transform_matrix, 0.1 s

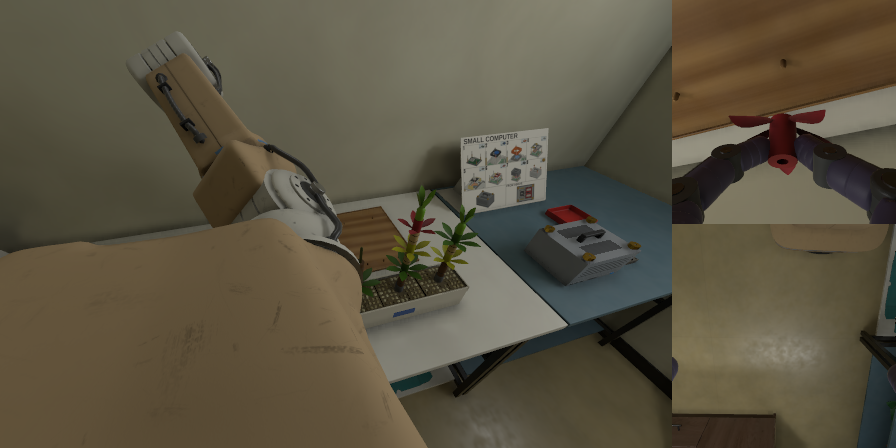R 366 -181 307, 0 0 -100, 0 100 0, 126, tips 0 -74 146, 0 74 147. L -5 756 103, 12 48 -87, -97 25 0, 11, tips 0 13 145, 0 -14 146. Base. Head 77 40. Camera 37 86 616, 17 74 -65, 97 -23 0
right matrix: -1.000 0.000 -0.001 0.366 0.000 1.000 -0.001 -0.181 0.001 -0.001 -1.000 0.307; gripper: 0.126; thumb: 0.000 -0.074 0.146; index: 0.000 0.074 0.147
left matrix: -0.218 -0.968 0.123 -0.005 -0.841 0.250 0.480 0.756 -0.496 0.001 -0.868 0.103; gripper: 0.011; thumb: 0.000 0.013 0.145; index: 0.000 -0.014 0.146
base: 0.000 0.000 0.000
head: 1.342 0.706

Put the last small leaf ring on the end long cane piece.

right matrix: -1.000 0.000 -0.002 0.366 0.000 1.000 -0.001 -0.182 0.002 -0.001 -1.000 0.307
left matrix: -0.356 -0.913 0.199 0.005 -0.793 0.408 0.453 0.741 -0.495 0.004 -0.869 0.136; gripper: 0.000; thumb: 0.000 0.000 0.139; index: 0.000 0.006 0.136
head: 1.340 0.706
